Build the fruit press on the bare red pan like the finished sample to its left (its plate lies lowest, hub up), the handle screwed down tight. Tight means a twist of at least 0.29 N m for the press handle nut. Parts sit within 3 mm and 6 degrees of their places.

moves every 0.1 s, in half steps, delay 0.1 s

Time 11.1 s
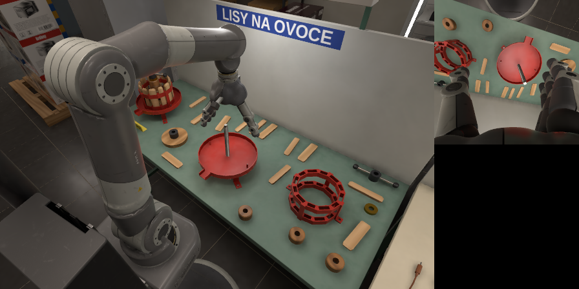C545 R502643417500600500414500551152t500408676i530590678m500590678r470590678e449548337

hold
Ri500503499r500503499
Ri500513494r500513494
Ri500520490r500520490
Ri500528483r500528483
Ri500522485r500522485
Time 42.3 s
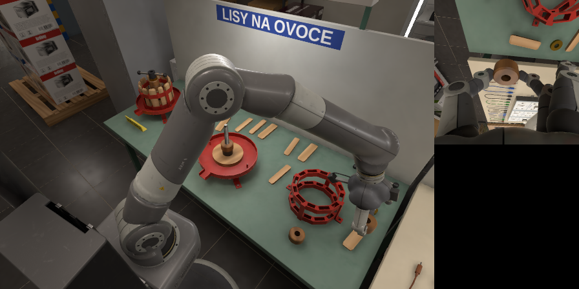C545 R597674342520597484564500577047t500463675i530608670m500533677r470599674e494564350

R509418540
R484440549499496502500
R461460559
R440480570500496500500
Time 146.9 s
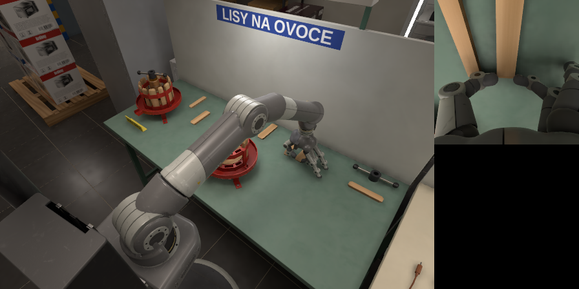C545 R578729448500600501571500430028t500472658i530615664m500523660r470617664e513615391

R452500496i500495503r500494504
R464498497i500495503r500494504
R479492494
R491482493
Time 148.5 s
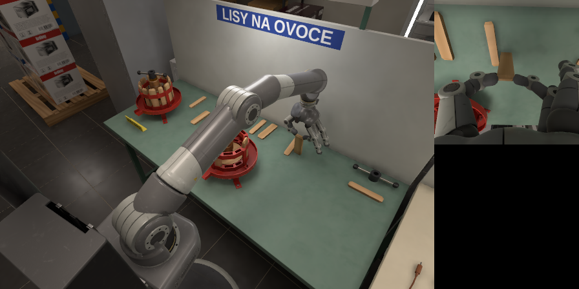C545 R580700457500600500571500430028t500472658i530609669m500523660r470609669e508607392

R508506509i500499501r500499501
hold
hold
R500512500m500497499
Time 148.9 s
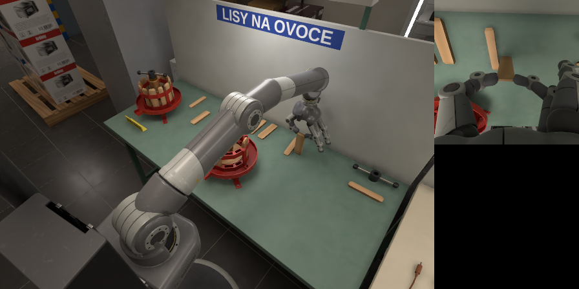C545 R581701459500600500571500430028t500472658i530608670m500523660r470609669e510614393

R500520500t500501500m500499500
R498522499t500499500i500501500m500501500r500500499
R498522499
R497514500r500501499
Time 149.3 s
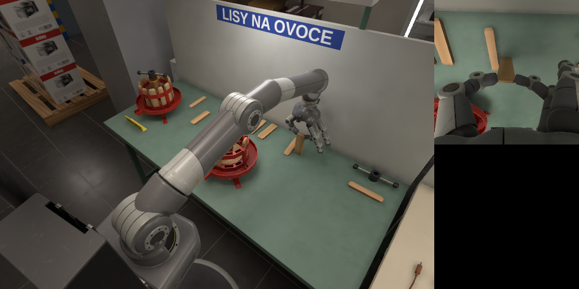C545 R581702459500600500571500430032t500470658i530609669m500526660r470607670e510614393

R494498501500498500500i500499500m500498500
R489478501500496500500t500503499i500515488m500498499r500516489
R479466501500494500500t500505499i500512491m500495498r500509494
R449448506500486500500t500506499i500507495m500494498r500498501
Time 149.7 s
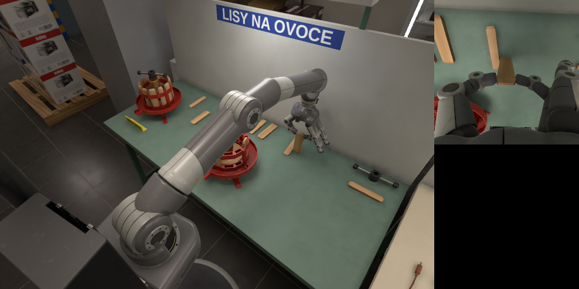C545 R579701459500600500573500431033t500470658i530614666m500526660r470616664e509613393

R419434510500476500500i500496503m500493497r500492506
R403428510500472500500i500492506r500492506
R403430510499474502500i500493505r500492505
R406430510499474502500i500494504r500492505
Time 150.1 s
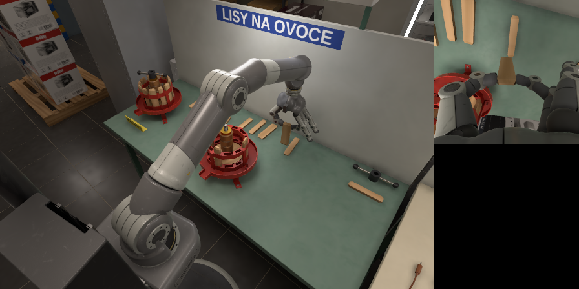C545 R562687461500600501584500445031t500471658i530613667m500526660r470610668e499594391

R406428510499472502500i500494504m500494498r500494504
R404428508499472502500t500503498i500495503r500494503e451442474
R406430510497472500500r500497501e454448474
R406430510497472500500r500499500
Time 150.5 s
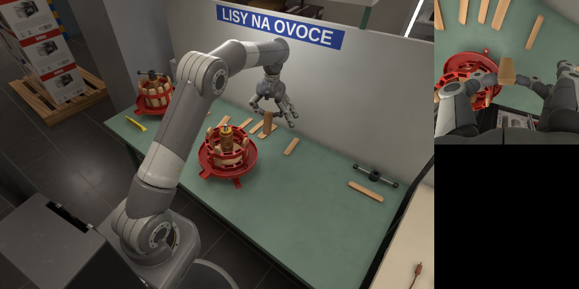C545 R540671463500600501593500464031t500471658i530606671m500526660r470601674e487578386

R404430511499474502500i500498501m500495498r500499500
R404434511499474502500
R402444512499472502500
R397468511499472502500i500498501m500494498
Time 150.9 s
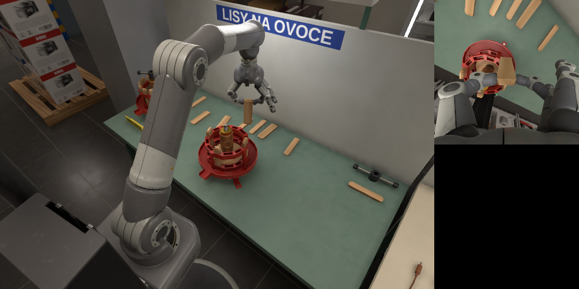C545 R519656466500600500599500484032t500471658i530604672m500526660r470600674e476568380

R397494511499474502500
R417512511499480502500i500498501r500499501
R444518507500486500500
R472518503i500498501
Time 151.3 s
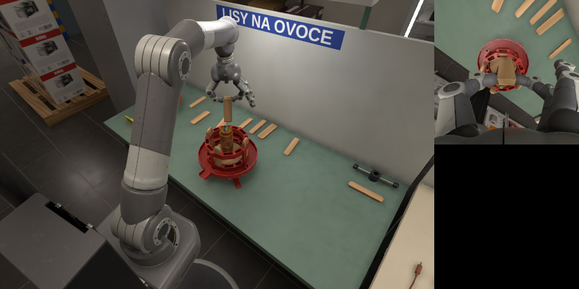C545 R499656468500600500600500502031t500471658i530602673m500526660r470599674e468564378

R490516500
R500512500
R503508500i500498501
R501502498
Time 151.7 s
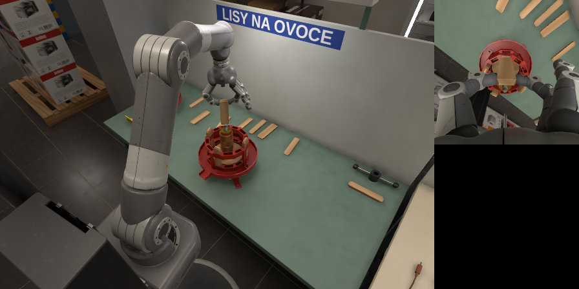C545 R497658469500600500600500504031t500471658i530601674m500526660r470599675e467564378

hold
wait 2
R500502500
R498506499
R498512496
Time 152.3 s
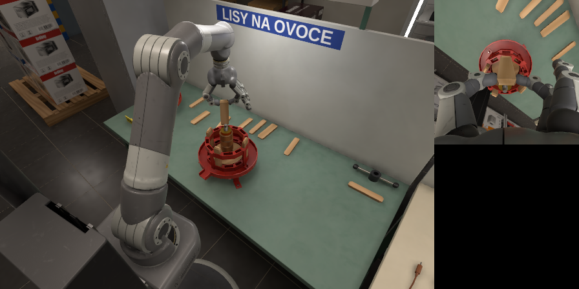C545 R497659468500600500600500504031t500471658i530600674m500526660r470599675e467564378

R498516496500498497500
R500518497
R500518500
R500516500
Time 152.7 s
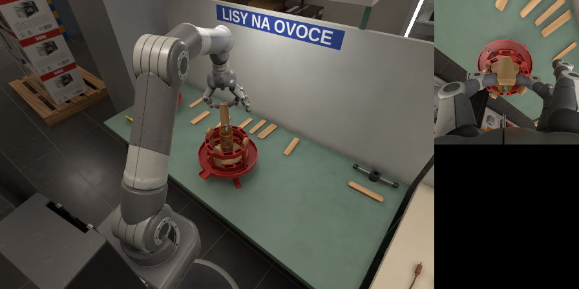C545 R497662468502600500600498505031t500471658i530600674m500526660r470599675e467564378

R500510500
R500504500
hold
hold
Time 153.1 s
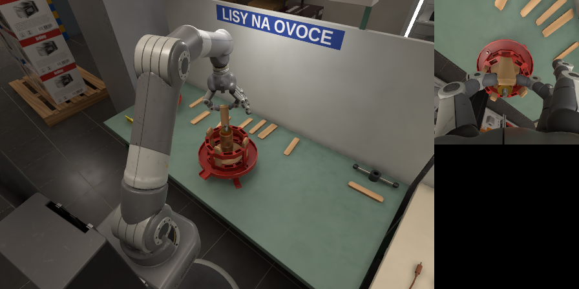C545 R497665468502600500600498504031t500471658i530600674m500526660r470599675e467564379

R500512503497500500500
R499526504
R501542506496500499500
R499554502
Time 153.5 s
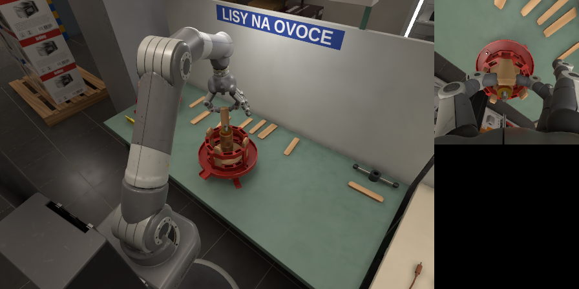C545 R497669469502600498600499504031t500471658i530600674m500526660r470599675e467566381

R499558502
R500554500
R500546500
R498540499
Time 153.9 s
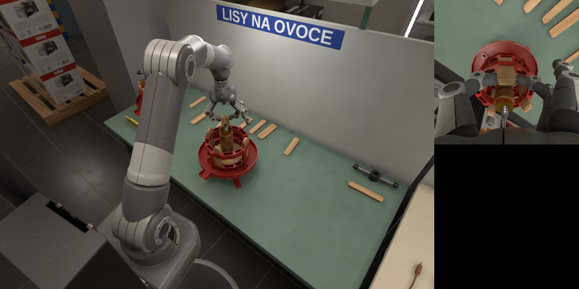C545 R497681469502600497600498504031t500471658i530600674m500526660r470599675e469569385

R500530500
R500522500
hold
R500502500
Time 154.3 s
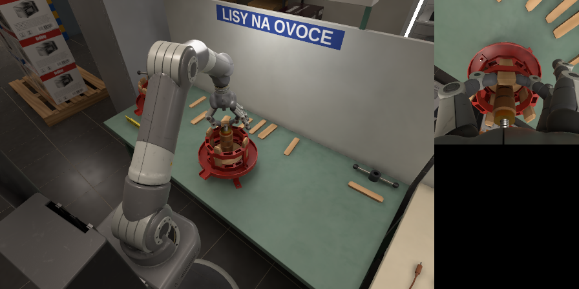C545 R497688469502600497600498504031t500471658i530600674m500526660r470599675e470571388

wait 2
Rt500502500i500499500m500497499
Rt500500501i500501500m500499500
Rt500498500i500501500m500501500
Rt500497500m500503500
Ri500499500
hold
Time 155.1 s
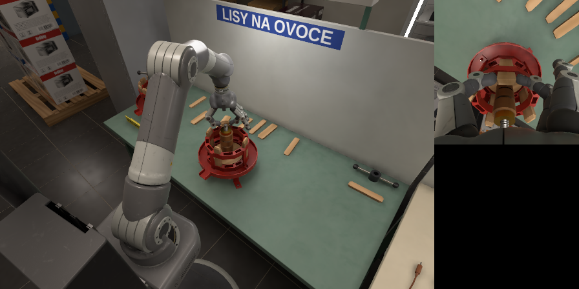C545 R497687469502600497600498504037t500469658i530600674m500529660r470599675e470571387

Ri500503498m500502500r500503498
Ri500512493m500501500r500513493
Ri500516490r500516490
Ri500516489r500516489
Ri500513490r500511492
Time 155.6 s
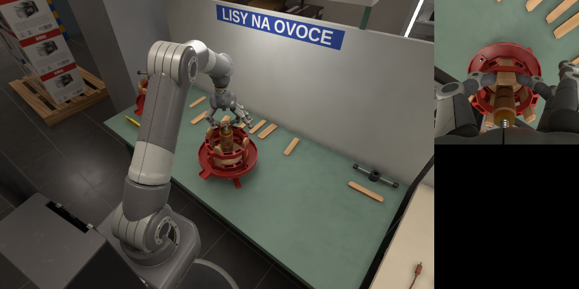C545 R497687469502600497600498504039t500468658i530612667m500530661r470612667e470571388

Ri500510492r500510492
Rr500507494
R499490502
R499472504500502500500r500504496
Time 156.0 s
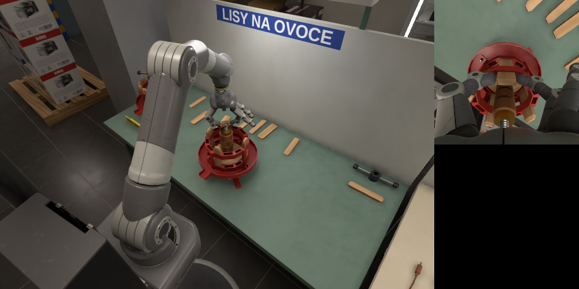C545 R497687469502600497600498504039t500468658i530623658m500530661r470622660e470571388

R501462528502508501500i500501499
R501468570506518502500e506526528
R493486593509524502500r500505496e505542545
R480506594510526500500e494544549
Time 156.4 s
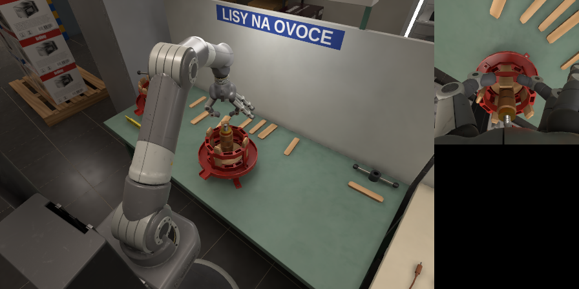C545 R497680479501600500600499495039t500468658i530624657m500530661r470622660e470573390

R458526582511528499500r500503497e481540546
R439548571512528497500e469534542
R428562563511528496500e462532539
R423564562511528496500
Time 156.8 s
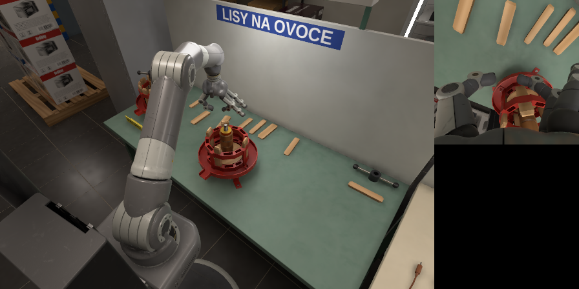C545 R488686495502600506597499476039t500468658i530625657m500530661r470625656e466583400

R423566559512528497500
R423568559514528496500
R422568561512528494500
R422566561512528494500
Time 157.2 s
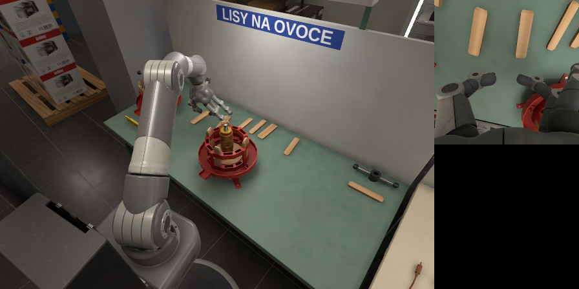C545 R472700509507599513590500456039t500468658i530625657m500530661r470625656e456592410

R424566557512528494500
R428562555511526493500
R439552549509520495500
R458536533505514497500
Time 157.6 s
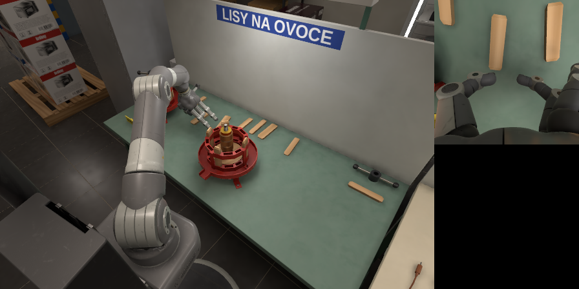C545 R454716523515597518577500436039t500468658i530625657m500530661r470625656e442608419

R479518517504508498500
R492506507
hold
hold
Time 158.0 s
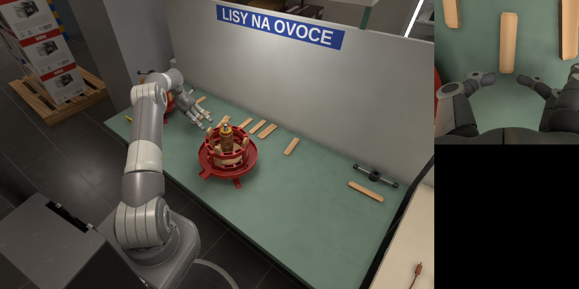C545 R450720527517597519574500432039t500468658i530625657m500530661r470625656e437617422

R501514498
R501528498
R503536500
R502534501
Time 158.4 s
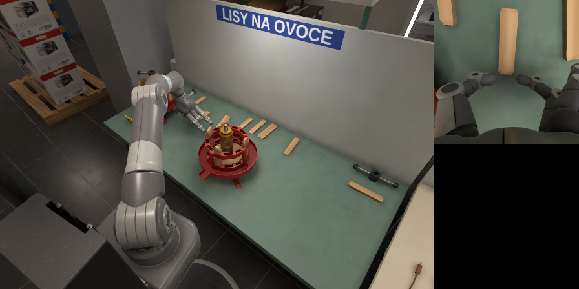C545 R450724527517597519574500433039t500468658i530625657m500530661r470625656e437618422

R501528498
R501520498
hold
R500502500
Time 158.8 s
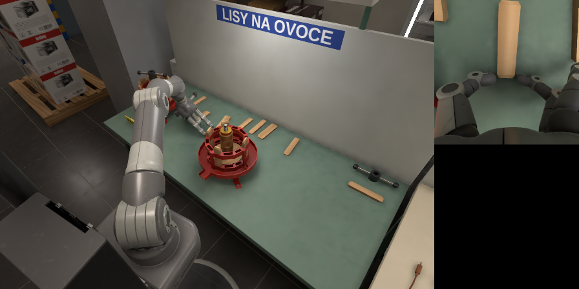C545 R450729527517597519574500433039t500468658i530625657m500530661r470625656e437622423

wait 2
Rt500505500m500495500
hold
R500500500500502500500t500505500m500495500
Rt500503500m500494500
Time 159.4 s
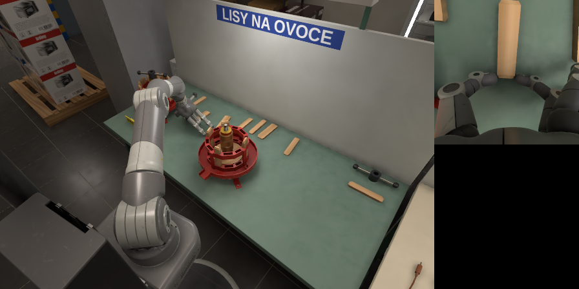C545 R450729527517597519574500433033t500471658i530625657m500527660r470625656e437622423

Rt500503500m500495500
Rt500499500m500498500
Rt500500499i500498502m500497498r500497502
Ri500493506m500496497r500493506
R500500497t500503499m500495498r500493506
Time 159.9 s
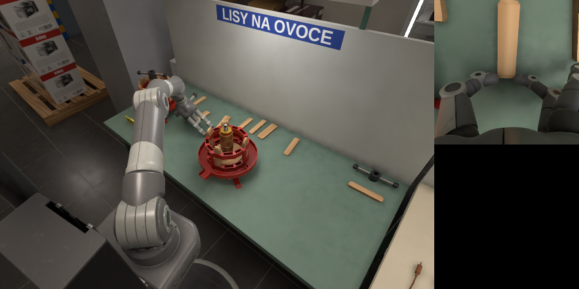C545 R450729527517597519573500432028t500472658i530624657m500523661r470624657e437622423

R497500490499500502500i500492506r500493505
R494500482495500503500i500493505r500492506
R489500469491500508500i500493505r500492506
R487500459489500511500i500493505
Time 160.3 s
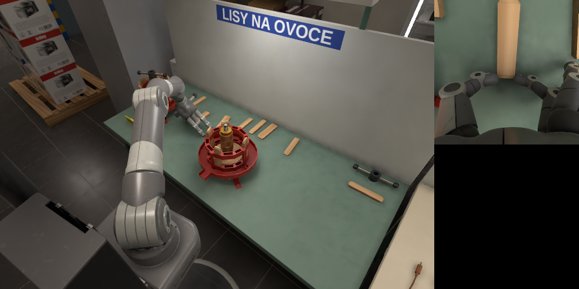C545 R449729525516597517573500432028t500472658i530615664m500523661r470617663e437621423

R487500452487500513500i500494504r500493505
R486502453487500513500
R486502453487502513500e525478494
R485500455487502513500
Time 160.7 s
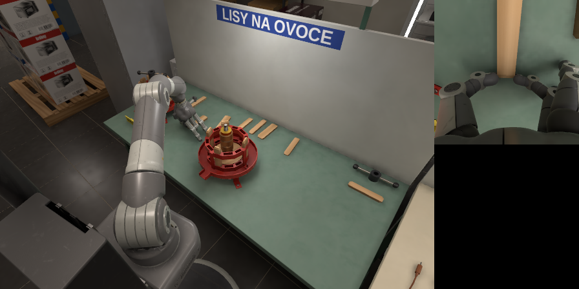C545 R446729515508599508574500432028t500472658i530608669m500523661r470611667e440615421

R490500464490500510500
R491500475494500508500
R494492485496500505500
R495482491
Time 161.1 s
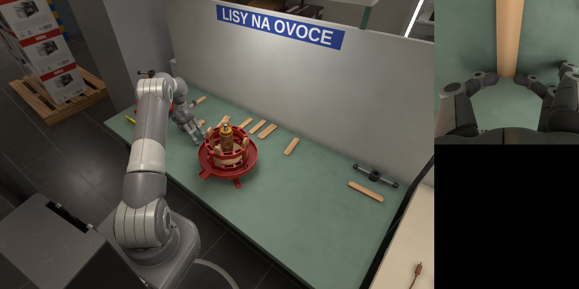C545 R443729507501600501573500432028t500472658i530608670m500523661r470609669e444611420

R492466491
R489448489
R490432490
R497422495
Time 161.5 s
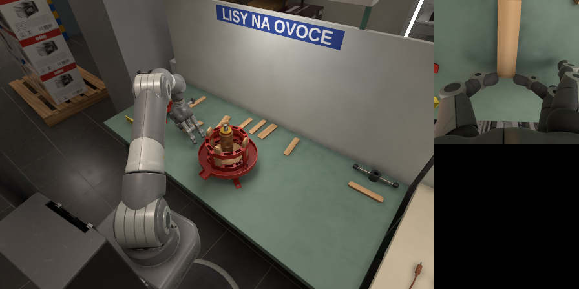C545 R441722504500600500573500432028t500472658i530608670m500523661r470609669e443605418

R505422504
R515430517
R536448538
R552468556
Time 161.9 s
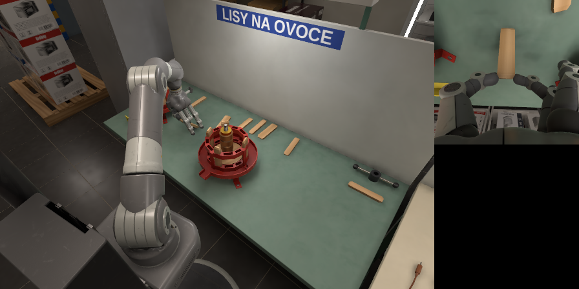C545 R442705505500600501573500432028t500472658i530608670m500523661r470609669e443598414

R553488555
R542498546
R529502531
R516506518
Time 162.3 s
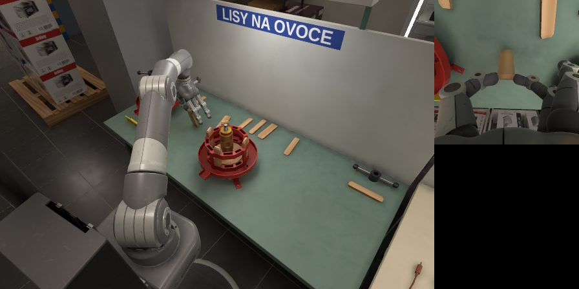C545 R452700516500600500573500432028t500472658i530608670m500523661r470609669e447611420

R508506509
R503506502
hold
hold
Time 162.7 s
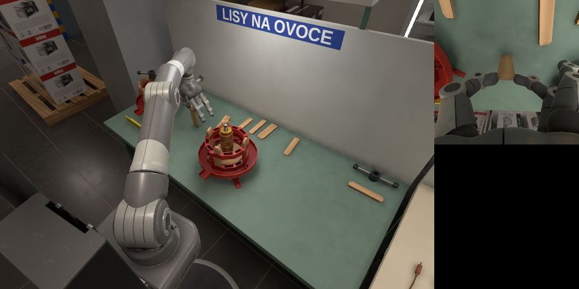C545 R455700519500600500573500432028t500472658i530608670m500523661r470609669e448615421

R500514500t500501499m500498499
R500522500t500501500m500499500
R500524500t500499500m500501500
R500524497m500501501
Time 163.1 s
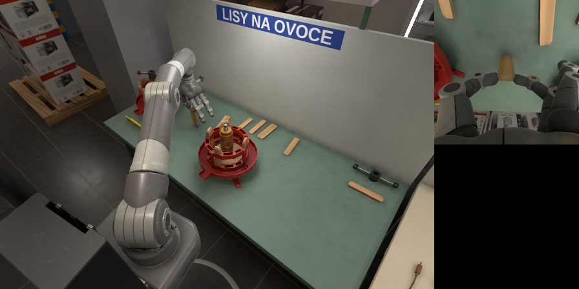C545 R455701519500600500573500432028t500472658i530608670m500524660r470609669e448616422

R501514498
R504496498
R507480495
R515466491500502500500m500497499
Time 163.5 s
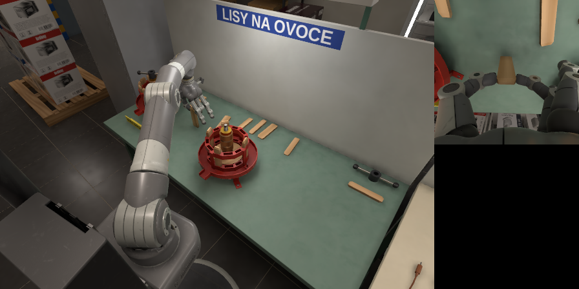C545 R455703519500600500573500432033t500470659i530608670m500527661r470609669e448616422

R539446477500506500500
R563434463500508500500
R573424456500508500500m500497499
R573426456500506500500m500496499
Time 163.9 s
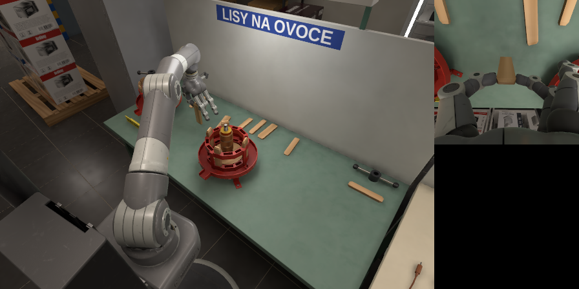C545 R461695515500600500571500430033t500470659i530608670m500526661r470609669e452605417

R573426456499506502500
R574426454497508500500t500502499m500496498e534452463
R573426456498510499500
R572428455498508499500
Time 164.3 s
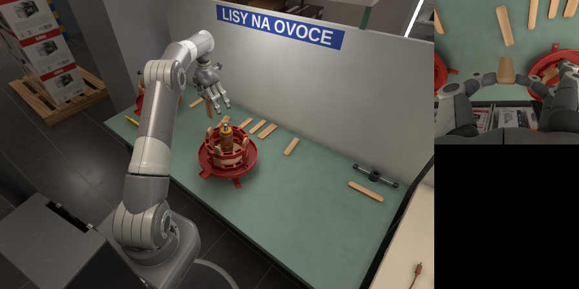C545 R479676504500600501567501425032t500470659i530608670m500525661r470609669e459590408

R571432452497508500500t500503499
R571440446499508502500
R567452438500508500500
R560462427498508499500m500496498
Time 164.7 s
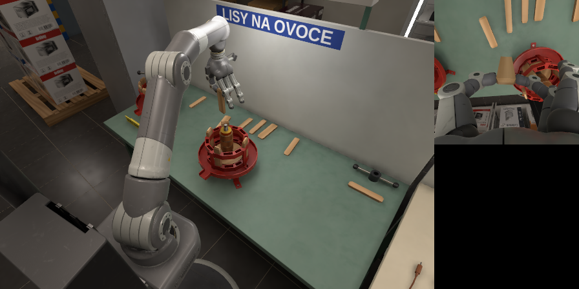C545 R495661493500600501562501421032t500470659i530608670m500525661r470609669e464581400

R554476415498508499500t500503499
R552490408499508502500
R547496408499508502500t500504499
R544500412498506499500
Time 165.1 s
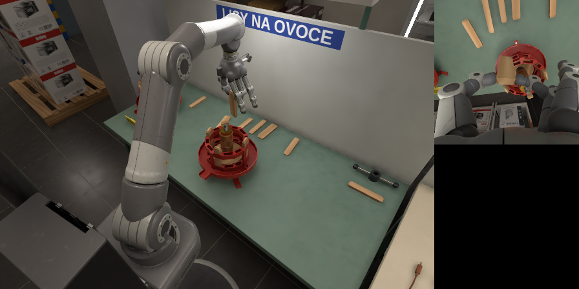C545 R508656475500600501557501418032t500470659i530608670m500525660r470609669e466569387

R532504431498504499500m500495498
R520508455498504499500
R513512477
R503514492
